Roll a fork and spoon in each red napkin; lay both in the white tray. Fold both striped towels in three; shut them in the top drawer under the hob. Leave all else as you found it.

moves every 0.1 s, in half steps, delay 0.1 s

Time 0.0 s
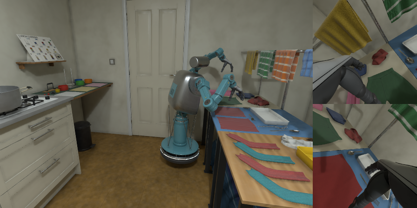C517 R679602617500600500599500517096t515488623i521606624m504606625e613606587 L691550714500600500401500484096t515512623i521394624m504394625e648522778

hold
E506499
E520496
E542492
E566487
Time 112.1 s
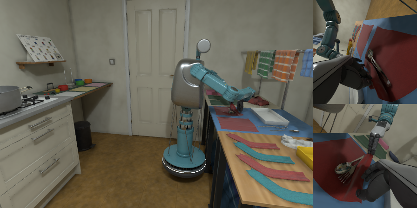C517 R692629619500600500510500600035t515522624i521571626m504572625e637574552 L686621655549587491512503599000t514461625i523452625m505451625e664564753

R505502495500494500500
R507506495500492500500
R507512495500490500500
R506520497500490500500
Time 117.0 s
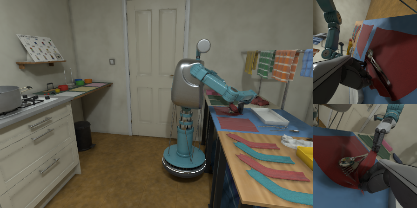C517 R694635618500600500501500600000t515539625i523550626m505550626e638576556 L686621655549587491512503599000t514461625i523452625m505450625e664564753

R491482498498506490500
R490474500498508488500
R490474500498508488500
R488478500497508486500
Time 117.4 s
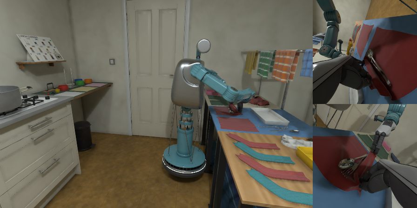C517 R692631618507600499505501600000t514540625i523550625m505546624e636574551 L686621655549587491512503599000t514461625i523452625m505450625e664564753

R486482501497508486500
R484484501499506486500
R484486503499504486500
R484486501499504486500
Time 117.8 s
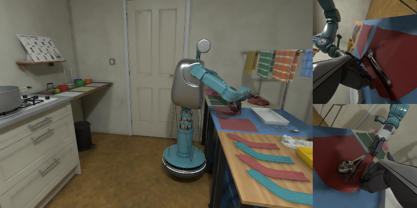C517 R690627618517599497510502599000t514541625i523550625m505546624e632573546 L686621655549587491512503599000t514461625i523452625m505451625e664564753

R482490501499504486500
R480492502499504486500
R484494501498504488500
R488496502499504492500
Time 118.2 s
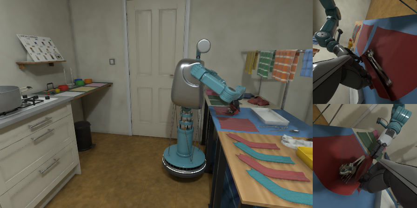C517 R687625618527596495513501599000t514541625i523550625m505546624e628573542 L686621655549587491512503599000t514461625i523452625m505451625e664564753

hold
R498500500
hold
hold
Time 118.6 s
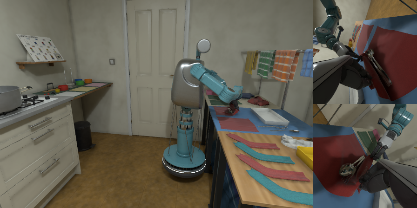C517 R685624619530595494515501599000t514541625i523550625m505546624e626574541 L686621655549587491512503599000t514461625i523452625m505451625e664564753

R498500500499500496500 L498500500
R496500501499500494500 L498502500500500498500
R492500501499500494500 L496502503499502496500
R490502502499502492500 L494502503499502494500
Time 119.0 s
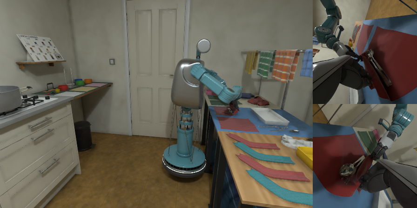C517 R685624619533594494515501599000t514541625i523550625m505546624e625574540 L686622655550586491512503599000t514461625i523452625m505451625e664565753

R488502500498502488500 L494504503499502494500
R488502500498502488500 L494506503499500492500
R488500502500502488500 L492506503501500492500
R488502502500502488500 L492504503501502492500
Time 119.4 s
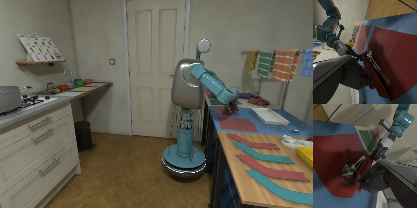C517 R683624619540591492517501599000t514541625i523550625m505546624e623575539 L685622656554584490513503599000t514461625i523452625m505451625e663567755

R488502502497502486500 L492504503501502492500
R488502502497500486500 L492506503501502494500
R488502502498500488500 L492508503499502494500
R488502500500502488500 L492508503499502492500
